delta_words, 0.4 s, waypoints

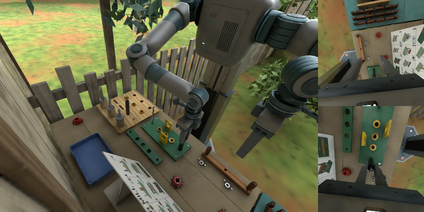R 175 592 440, 0 100 0, 74 0 68, 24. L 321 388 273, 0 100 1, -74 0 -68, 70. Base. Camera 683, 6 66 75, 100 -9 0

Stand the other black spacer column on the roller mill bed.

R right 1 up 5 tipaway 0 open 14 L right 0 B500500500
